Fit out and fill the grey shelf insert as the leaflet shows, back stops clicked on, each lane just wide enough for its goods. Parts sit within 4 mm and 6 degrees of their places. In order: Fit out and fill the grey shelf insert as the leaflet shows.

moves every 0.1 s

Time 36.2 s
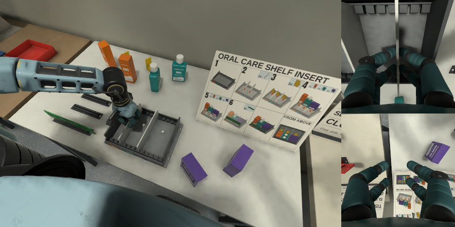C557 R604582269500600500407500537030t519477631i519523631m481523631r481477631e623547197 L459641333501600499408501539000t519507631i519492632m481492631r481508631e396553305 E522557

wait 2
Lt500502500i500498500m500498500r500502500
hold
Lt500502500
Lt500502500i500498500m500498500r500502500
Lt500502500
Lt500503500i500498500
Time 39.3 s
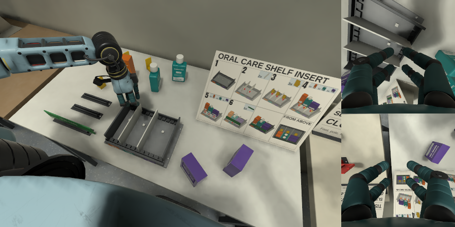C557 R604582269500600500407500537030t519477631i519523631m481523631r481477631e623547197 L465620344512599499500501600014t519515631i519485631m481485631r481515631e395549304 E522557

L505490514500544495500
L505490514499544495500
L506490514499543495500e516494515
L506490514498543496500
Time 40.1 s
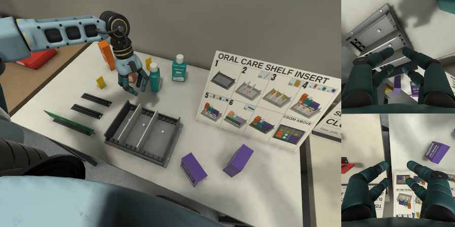C557 R604582269500600500407500537030t519477631i519523631m481523631r481477631e623547197 L469614353512597481582501557014t519515631i519485631m481485631r481515631e406546314 E522557

L505492511497537498500
L504493509498530498500
L503494507498523499500
L502496504499515499500
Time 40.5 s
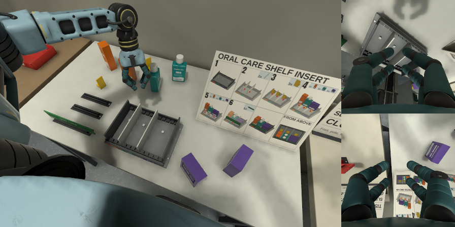C557 R604582269500600500407500537030t519477631i519523631m481523631r481477631e623547197 L470612357506597475597500526014t519515631i519485631m481485631r481515631e412546318 E522557

hold
L500499500
hold
hold
hold
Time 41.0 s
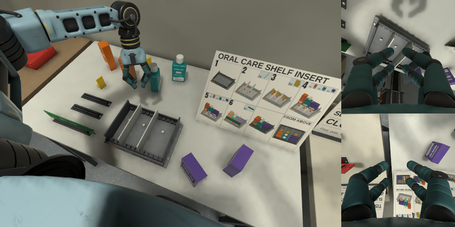C557 R604582269500600500407500537030t519477631i519523631m481523631r481477631e623547197 L470612358504596474599500516014t519515631i519485631m481485631r481515631e414546319 E522557

B505503500
B515508500
B526515500
B536520500
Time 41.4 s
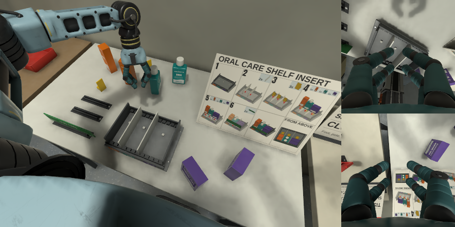C557 R604582269500600501407499537030t519477631i519523631m481523631r481477631e622547200 L470611359504597474599500516014t519515631i519485631m481485631r481515631e414546322 E522557

B544524500
B549527500
B552530500
B553530500
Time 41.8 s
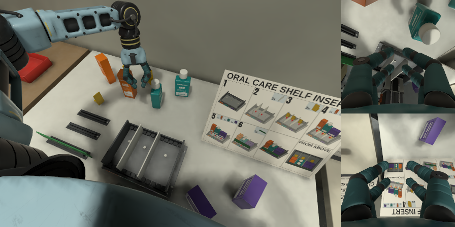C558 R604582269500600500407500537030t519477631i519523631m481523631r481477631e623547197 L470612358504596474599500517014t519515631i519485631m481485631r481515631e414546319 E522557

B552529500
B548527500
B542523500
B534518500
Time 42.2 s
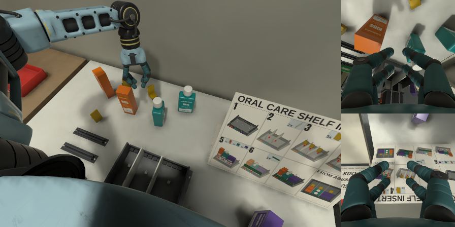C558 R604582268500600500407500537030t519477631i519523631m481523631r481477631e623547198 L470612357504596474599500517014t519515631i519485631m481485631r481515631e414546320 E522557

B524513500
B513508500
hold
hold
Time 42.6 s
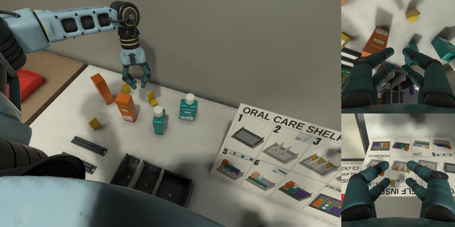C558 R604582268500600500407500537030t519477631i519523631m481523631r481477631e623547195 L470612357504596474599500517014t519515631i519485631m481485631r481515631e413546317 E522557

hold
hold
hold
hold
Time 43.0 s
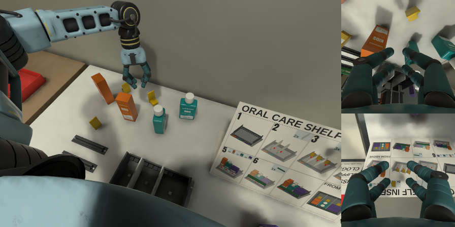C557 R604582269500600500407500537030t519477631i519523631m481523631r481477631e623547197 L470612358504596474599500517014t519515631i519485631m481485631r481515631e414546319 E522557

hold
hold
hold
hold
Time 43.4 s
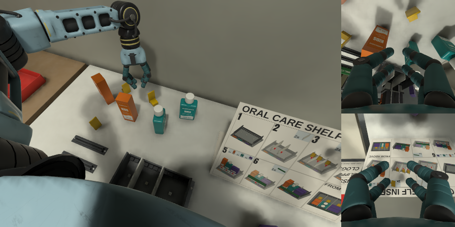C557 R604582269500600500407500537030t519477631i519523631m481523631r481477631e623547197 L470611358504596474599500517014t519515631i519485631m481485631r481515631e414546319 E522557

hold
L500502501500505500500t500506500i500494500m500494500r500506500
L501503503499510500500t500508500i500492500m500492500r500508500
L503506505498519500500
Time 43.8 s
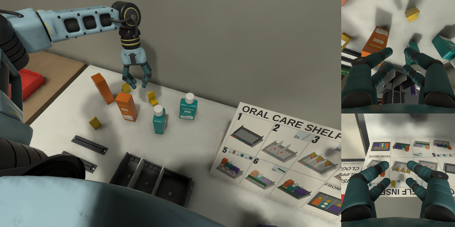C557 R604582269500600500407500537030t519477631i519523631m481523631r481477631e623547197 L470612358503596473599500512022t519519631i519481631m481481631r481519631e415546319 E522557

L504509508497527500500
L506513511497534500500
L506515512496539501500
L507516513497541501500
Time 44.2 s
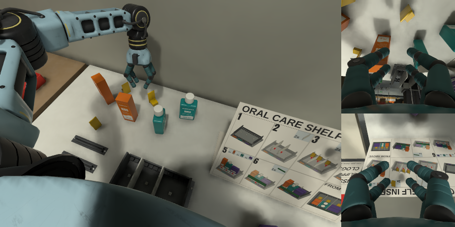C557 R604582269500600500407500537030t519477631i519523631m481523631r481477631e623547197 L472616361493595470598500479030t519523631i519477631m481477631r481523631e423548323 E522557

L507516512497542501500
L507517512497542502500
L507519511497540502500
L505522510498536503500
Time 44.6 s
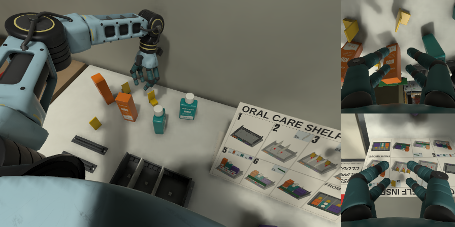C557 R604582268500600500407500537030t519477631i519523631m481523631r481477631e623547197 L474621365478594472578500438030t519523631i519477631m481477631r481523631e435551326 E522557

L504525508499529502500
L502525505500520501500
L501521502
L500514500500504500500
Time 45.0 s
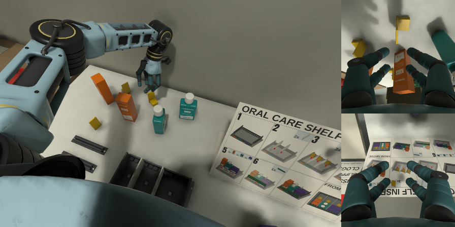C558 R604582268500600500407500537030t519477631i519523631m481523631r481477631e622547196 L475629368470593478559500419030t519523631i519477631m481477631r481523631e441555327 E522557

hold
hold
hold
hold
L498505500501500500500t500495500i500505500m500506500r500495500
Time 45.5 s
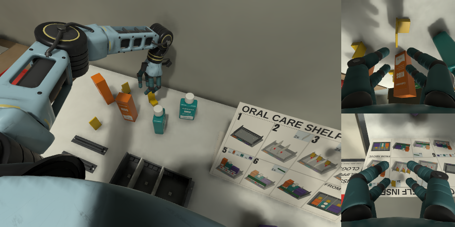C557 R604582268500600500407500537030t519477631i519523631m481523631r481477631e623547197 L475631368470593478558500419030t519523631i519477631m481477631r481523631e442556327 E522557

L497510500
L497517500t500495500m500506500r500495500
L498520499t500495500i500505500m500506500r500495500
L499519499t500495500i500504500m500506500r500495500
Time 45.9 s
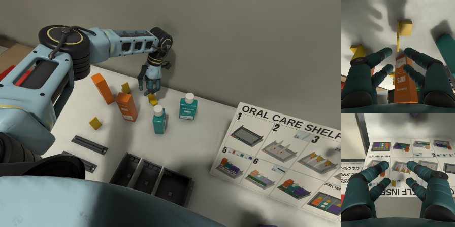C557 R604582268500600500407500537030t519477631i519523631m481523631r481477631e623547197 L474635368469593478558500419019t519517631i519482631m481483631r481518631e443558327 E522557

L499516499t500495500i500504500m500506500r500495500
L499509499t500495500i500504500m500506500r500495500
Lt500495500i500504500m500506500r500495500
L499501499t500495500i500504500m500506500r500495500
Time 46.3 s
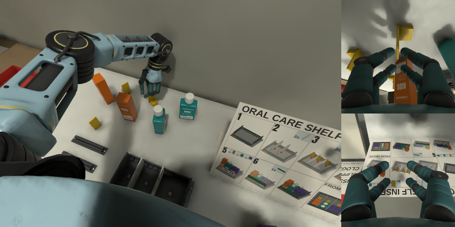C558 R604582268500600500407500537030t519477631i519523631m481523631r481477631e622547197 L474639368469593478558500419008t519511631i519487631m481490631r481512631e444560326 E522557

Lt500495500i500504500m500506500r500495500
Lt500495500i500504500r500495500
Lt500499500i500502500r500495500
Lt500490495i500516492m500517491r500484492
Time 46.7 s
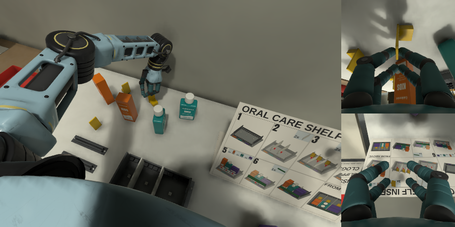C557 R604582268500600500407500537030t519477631i519523631m481523631r481477631e623547197 L475640368470593479558500419002t519507631i519489631m481494632r481508632e444560327 E522557

L499500499t500480487i500531479m500531477r500470479
L499496499t500472480i500540467m500540464r500461466
L499488499i500539469
L500474498t500474482i500539469m500539465
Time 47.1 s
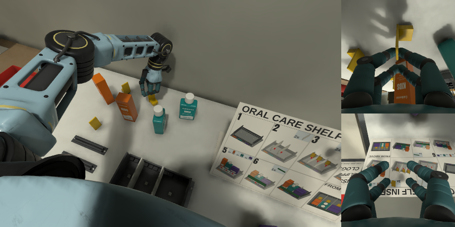C558 R604582268500600500407500537030t519477631i519523631m481523631r481477631e623547196 L475639368470593479558500419000t519505630i519491630m481496631r481505630e443560326 E522557

L501459496500498500500e492476502
L506447490500494500500e489470501
L512441482500487500500e488472500
L519440473500480500500e489473499
